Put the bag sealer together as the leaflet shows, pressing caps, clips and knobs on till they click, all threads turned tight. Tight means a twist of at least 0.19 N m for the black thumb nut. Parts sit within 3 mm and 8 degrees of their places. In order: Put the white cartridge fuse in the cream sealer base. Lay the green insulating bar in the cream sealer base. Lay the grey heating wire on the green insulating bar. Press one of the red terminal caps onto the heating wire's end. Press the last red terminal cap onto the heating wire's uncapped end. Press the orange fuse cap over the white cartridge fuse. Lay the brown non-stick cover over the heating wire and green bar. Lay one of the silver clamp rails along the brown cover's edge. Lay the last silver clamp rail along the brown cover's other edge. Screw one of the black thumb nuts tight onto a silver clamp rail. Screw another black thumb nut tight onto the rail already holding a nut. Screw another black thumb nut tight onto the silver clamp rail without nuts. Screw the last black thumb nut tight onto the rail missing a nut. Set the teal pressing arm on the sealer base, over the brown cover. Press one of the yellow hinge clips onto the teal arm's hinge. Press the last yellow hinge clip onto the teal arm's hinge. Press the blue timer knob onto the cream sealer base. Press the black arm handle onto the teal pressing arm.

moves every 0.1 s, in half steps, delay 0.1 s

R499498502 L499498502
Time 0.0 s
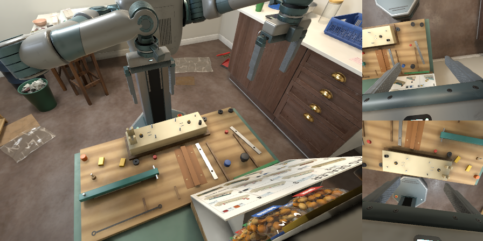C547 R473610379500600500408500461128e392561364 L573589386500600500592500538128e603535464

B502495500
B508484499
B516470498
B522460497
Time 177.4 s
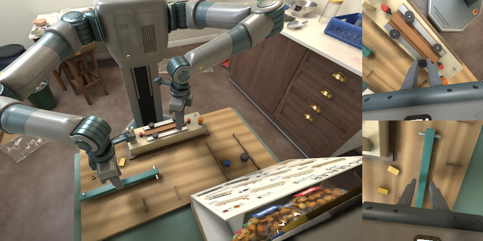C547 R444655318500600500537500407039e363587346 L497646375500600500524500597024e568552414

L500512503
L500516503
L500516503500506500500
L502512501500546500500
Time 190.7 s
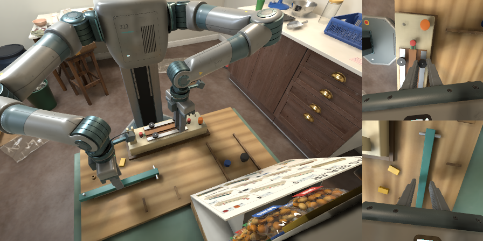C547 R444655318500600500537500407039e363587346 L497650375500600500549500413024e570559414

L503500502500632500500
L503500502500632500500
L503500502500634500500
L503498502500634500500e503510500
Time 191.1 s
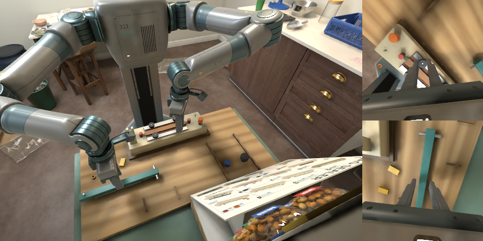C547 R444655318500600500537500407039e363587346 L497650375500600500469500405024e570560414

L502498501498634499500
L502498501498634499500e498500499
L502500501498634499500
L502500501500634500500
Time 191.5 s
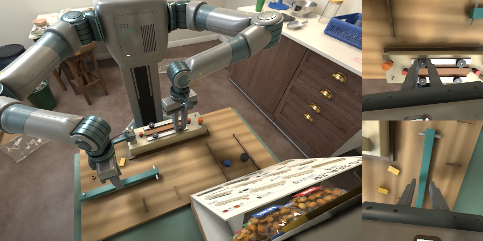C547 R444655318500600500537500407039e363587346 L497650375500600500409500459024e570561414

L502500501500634500500e504508501
L502498501500632500500
L502498501500620500500
L502498501500578500500e498500499
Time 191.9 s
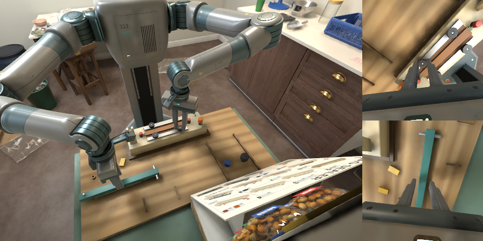C547 R444655318500600500537500407039e363587346 L497650375500600500408500540024e570562414

L502498501500522500511
L500498503500454500500
L500498503499404502500
L500498503499376502500e502502501
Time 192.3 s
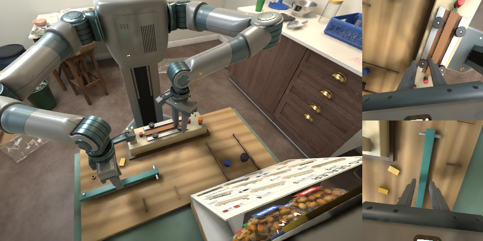C547 R444655318500600500537500407039e363587346 L497650375500600500420500560034e570561414

L500498503500368500500
L499498502500366500500e495494497
R500498503 L499500502500366500500
L499498502500366500500
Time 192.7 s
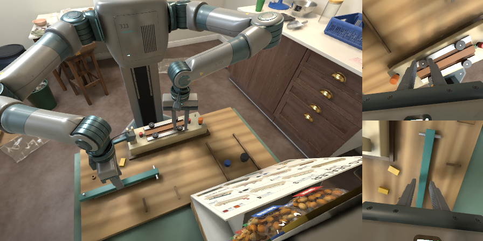C547 R444655318500600500537500407039e363587346 L497650375500600500401500486035e570561414

L500498503500368500500e498498499
L500498503500366500500
L500498503500366500500e500496500
L500500503500366500500
